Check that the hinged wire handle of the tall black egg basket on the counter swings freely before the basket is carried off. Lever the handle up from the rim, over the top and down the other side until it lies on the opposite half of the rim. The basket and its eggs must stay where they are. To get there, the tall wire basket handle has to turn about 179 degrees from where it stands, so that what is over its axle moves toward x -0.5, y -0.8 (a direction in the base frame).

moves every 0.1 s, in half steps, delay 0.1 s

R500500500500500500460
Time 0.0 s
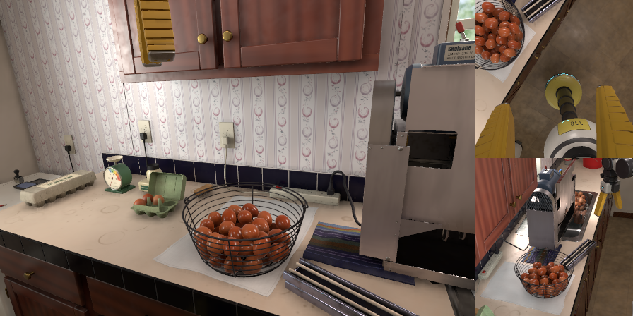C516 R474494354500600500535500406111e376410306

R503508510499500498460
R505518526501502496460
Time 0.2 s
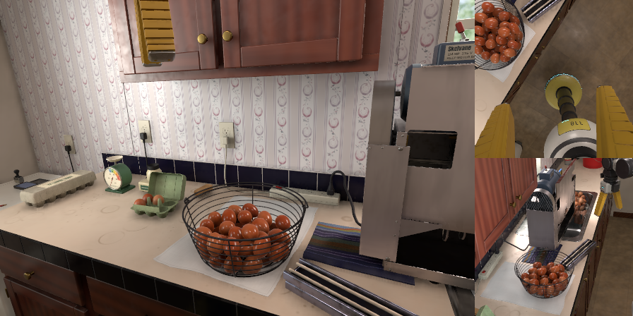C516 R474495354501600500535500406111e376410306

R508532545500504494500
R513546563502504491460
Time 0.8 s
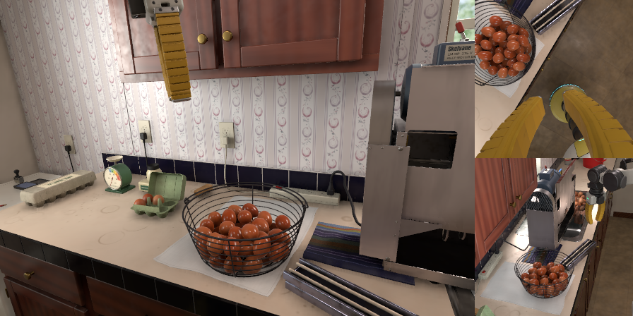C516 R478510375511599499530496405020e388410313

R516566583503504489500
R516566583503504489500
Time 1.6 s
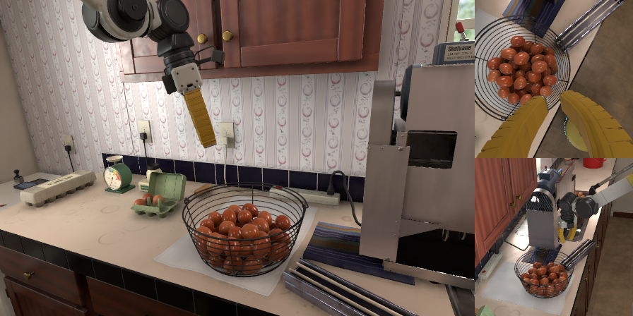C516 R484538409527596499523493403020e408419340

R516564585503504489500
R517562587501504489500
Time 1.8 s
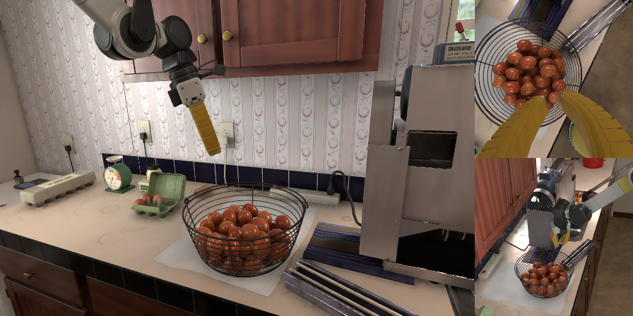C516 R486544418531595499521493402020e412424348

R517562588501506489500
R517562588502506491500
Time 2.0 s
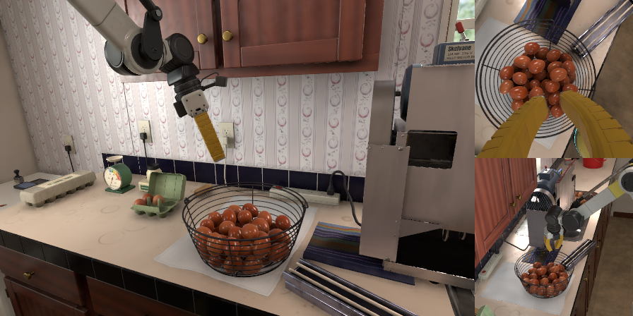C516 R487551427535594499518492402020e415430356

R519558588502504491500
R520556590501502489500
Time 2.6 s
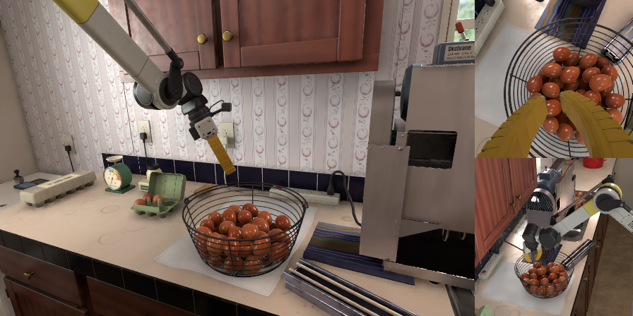C516 R493568455544590498513491401020e421453378

R522544589502502491500
R521540586502502491500
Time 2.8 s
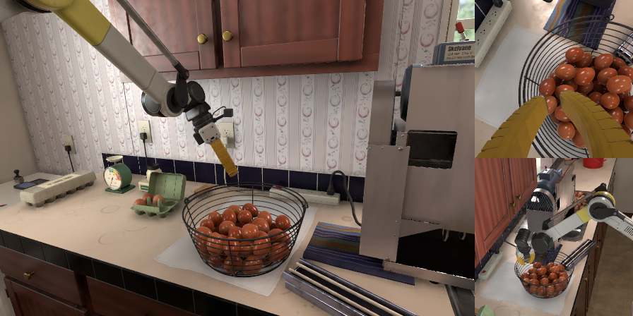C516 R495573464546589497511491401020e422463383

R517530570502502493500
R513522550502502493500
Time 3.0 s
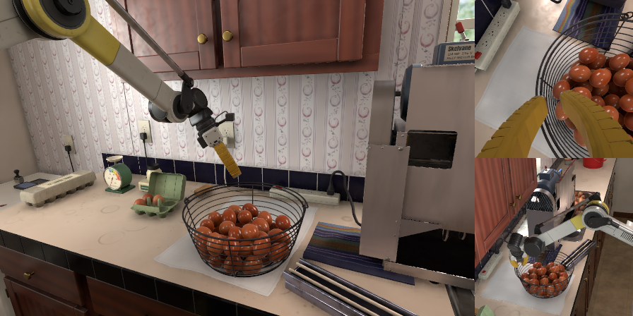C516 R497577472548588497510491401020e422471387

R508512531
hold
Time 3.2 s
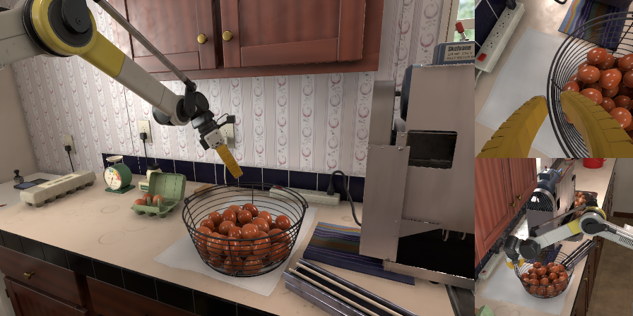C516 R498578476550587497509491401020e422476389

R501500502
hold
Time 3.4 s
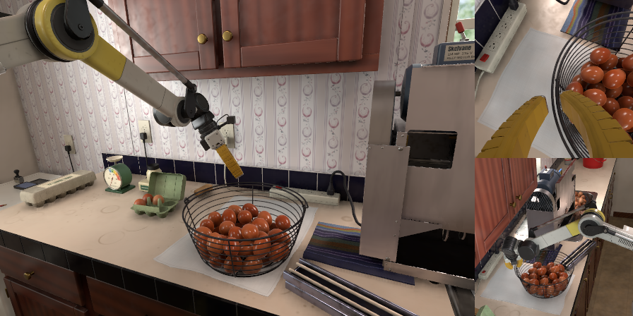C516 R498578476550587497509491401020e422476389

hold
R500510500
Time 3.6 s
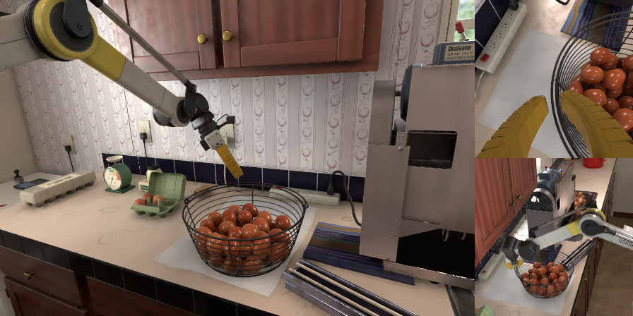C516 R498578476550587497509492401020e422476389

R498524499
R498538499
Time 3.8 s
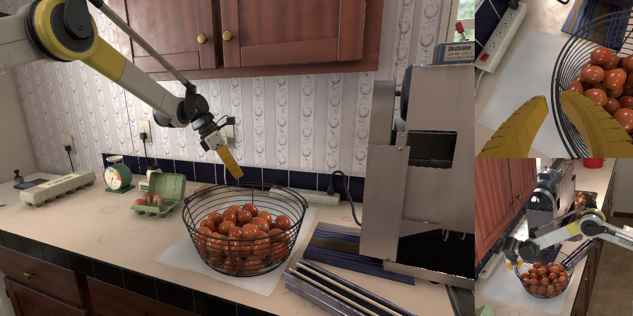C516 R497581476550587497509492401020e422478390

R498546499
R499546498
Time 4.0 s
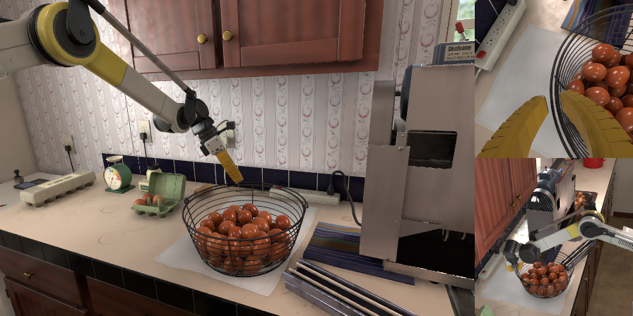C516 R497585476550587497509492401020e423480390

R501542496
R500534494
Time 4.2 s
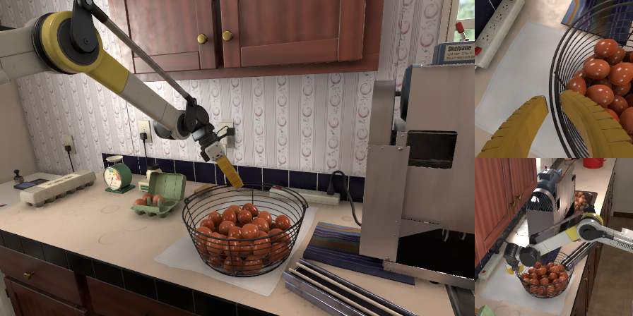C516 R497590475550587497509492401020e423484391

R500528492
R499520490
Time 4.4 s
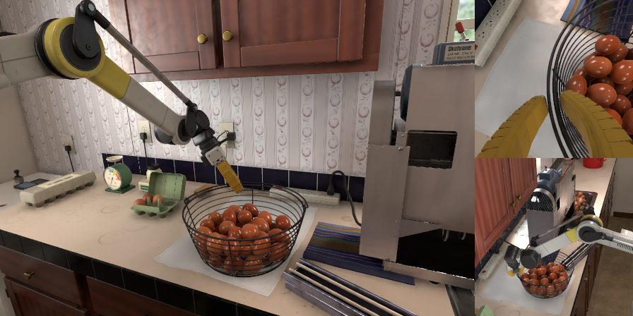C516 R497593474550587497509492401020e423485391

R501510487
R502500491
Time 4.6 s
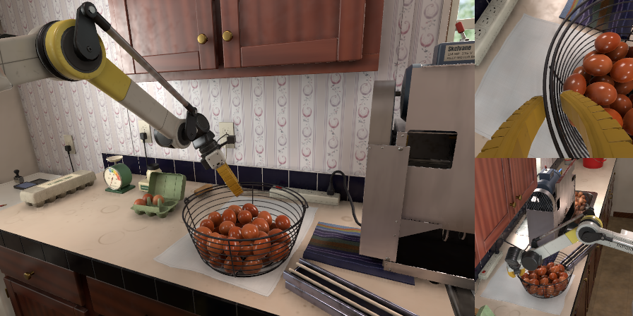C516 R497594473550587497510492401020e423485391

R501494496
R500490500
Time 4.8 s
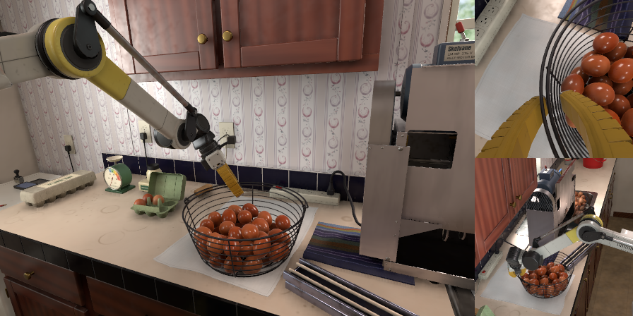C516 R498593473550587498510492401020e424484391

R500486500
R501480502502500499500
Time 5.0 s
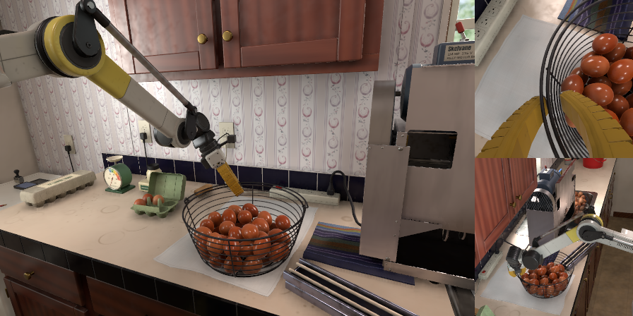C516 R498592473550587497510492401020e424483391

R501474502504500499500
R500466500506500498500
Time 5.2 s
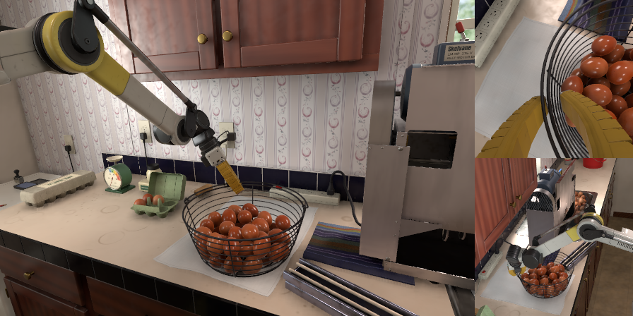C516 R498590473550587498509493401020e423481390

R500458500508502498500
R499450496510502497500
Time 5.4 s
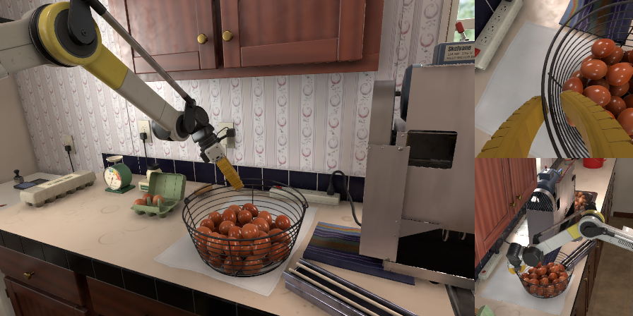C516 R498585473551586501509495401020e423477389

R498444492512502497500
R496438486512502497500
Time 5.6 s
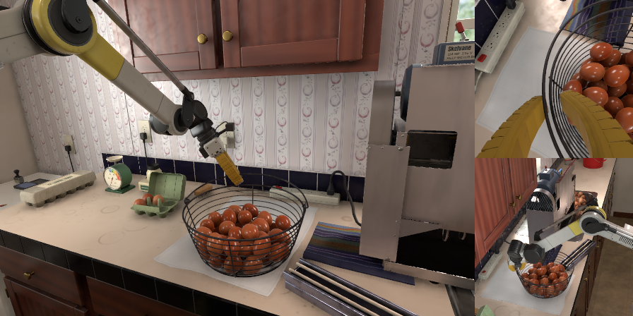C516 R497580472551586504508499400020e422471387

R497436480512502499500
R496444478510504499500
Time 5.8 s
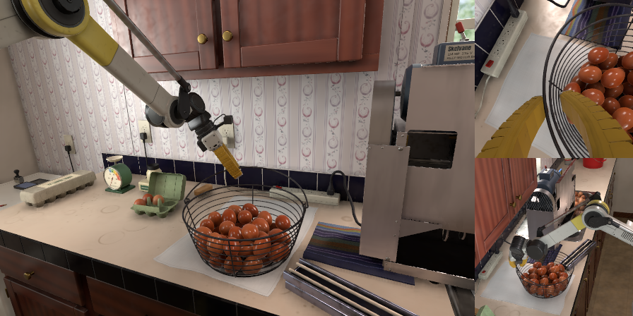C516 R497573471552585507508503400020e421463384

R496452478508504500500
R496468485506502500500
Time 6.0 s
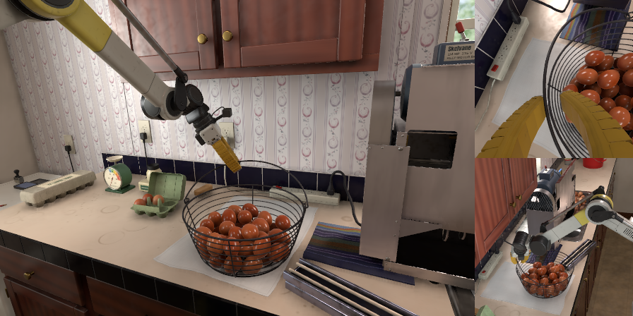C516 R496568468552585509506507400020e420458381

R498484492
hold
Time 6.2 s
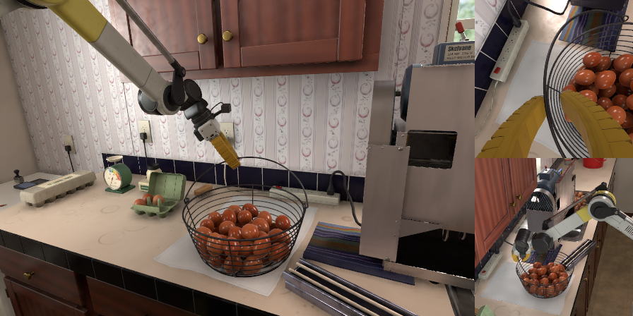C516 R496566467552585510506508401020e420455380

hold
hold
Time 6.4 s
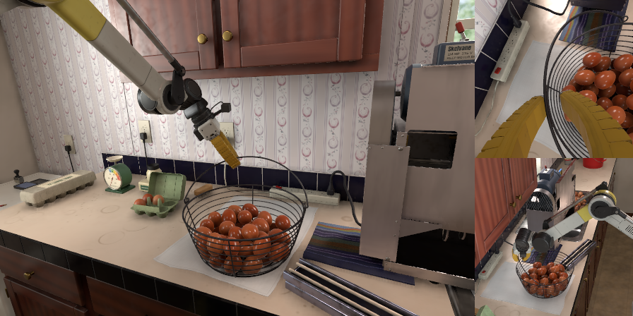C516 R496566467552585510506508401020e420456380

R499498498
R497486490502502499500
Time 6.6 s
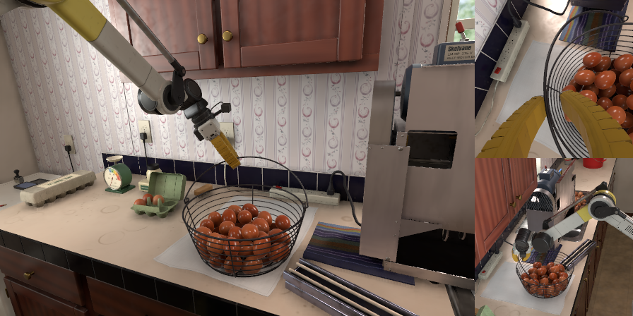C516 R496566467552585510506508401020e420455380

R494472479505504503500
R490456461508504506500
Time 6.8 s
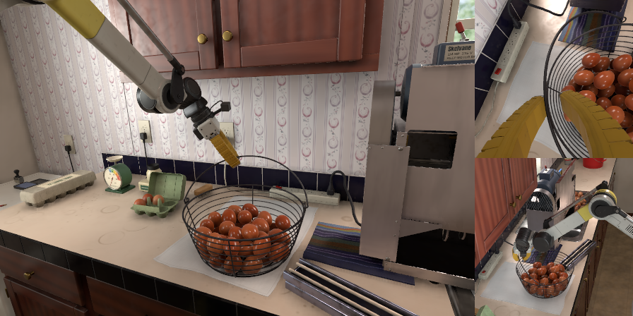C516 R496564466552585511505510401020e420452378

R488446447508506508500
R486446431507510512500
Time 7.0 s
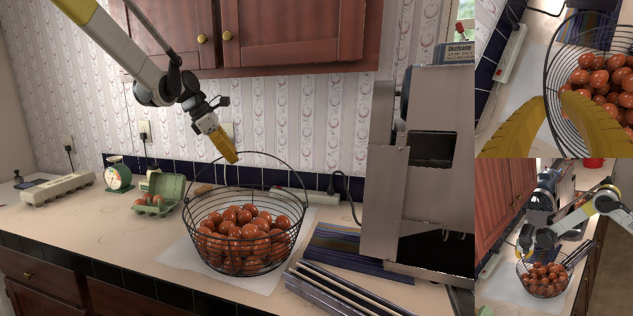C516 R495558460549586513503513401020e419446373

R483452420509512518500
R482462410508512523500
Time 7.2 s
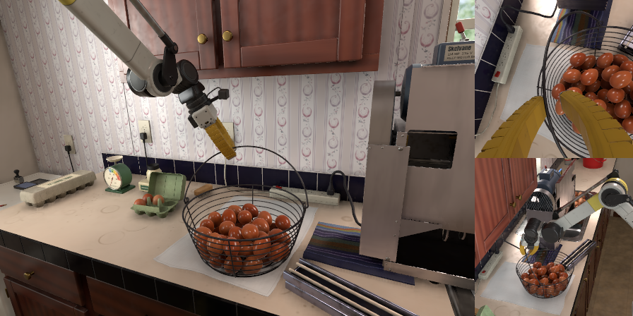C516 R493553453545588513498516401020e417439367

R480472404507514525500
R481486412507516525500
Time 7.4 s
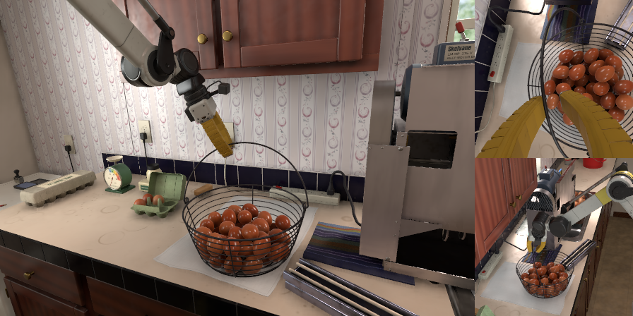C516 R491550443538592514492518402020e417433360

R481498420507516525500
R485514427507516525500
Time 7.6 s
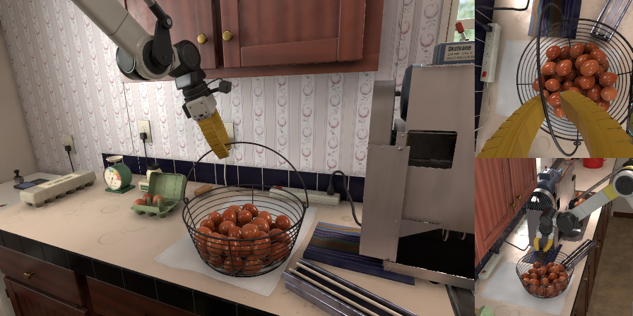C516 R489549434531594515485520403020e417429354

R489526426507516525500
R490544422509518525500
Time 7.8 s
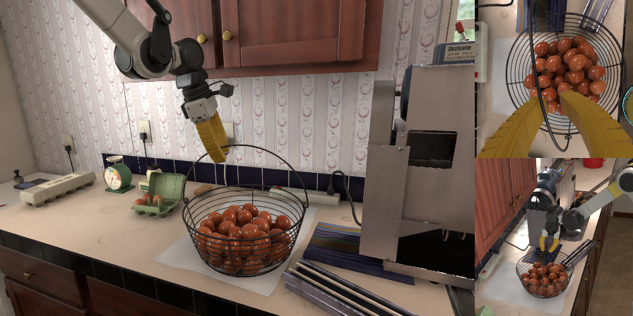C516 R488552427524596516478521405020e418428351

R487556419508518523500
R485562419506516521500
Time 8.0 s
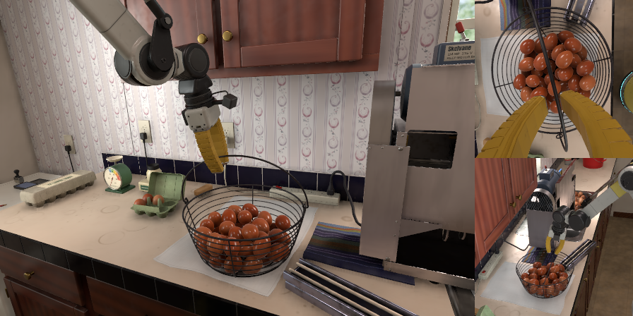C516 R487557419517597518470522407020e420428349

R482566424506514521500
R482570434506512521500
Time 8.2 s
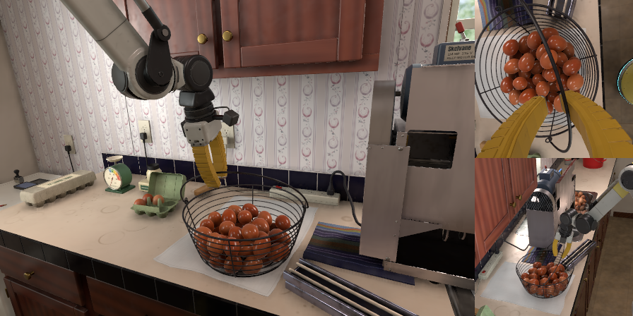C516 R485564411511597519464522410020e424429348

R485574444504510522500
R488574456503508520500
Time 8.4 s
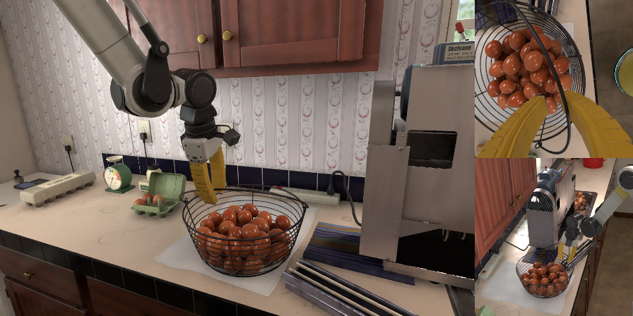C516 R483572404505598521459521411020e429432348

R489568468503506518500
R489560476502504516500
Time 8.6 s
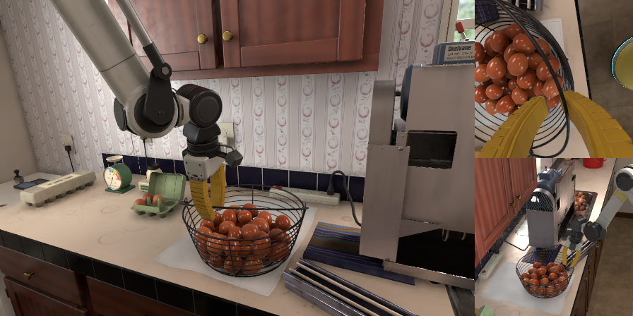C516 R482579401500597523455520413020e435437349

R493550483502504514500
R495540489501502512500
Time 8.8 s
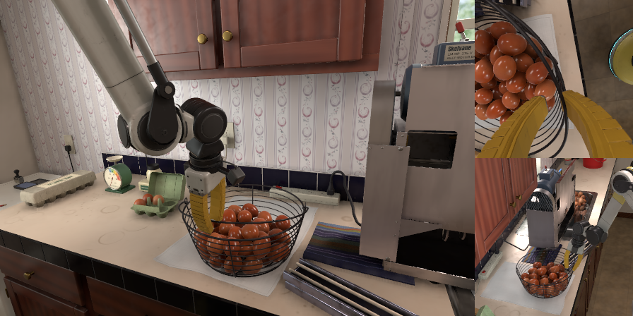C516 R481584399495597524453519414020e439441350

R496530493501500510500
R497522495
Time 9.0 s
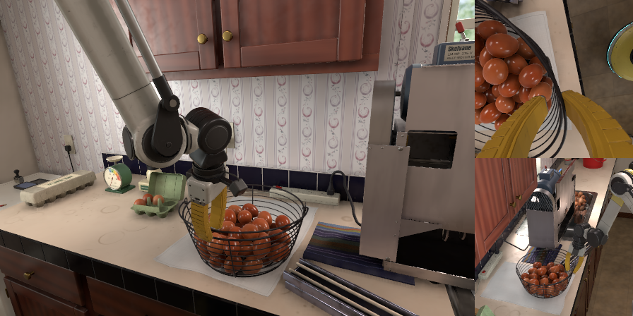C516 R481588398492597524452518414020e441444350

R497514497501500504500
R497510495
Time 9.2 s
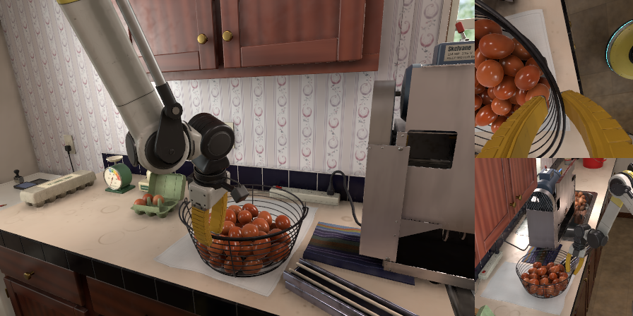C516 R481589398491596525452517414020e443445351

R496506493
hold
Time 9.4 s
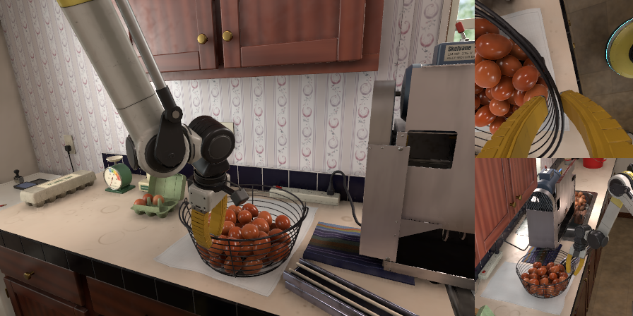C516 R480590397490596525452517414020e443446351

hold
hold
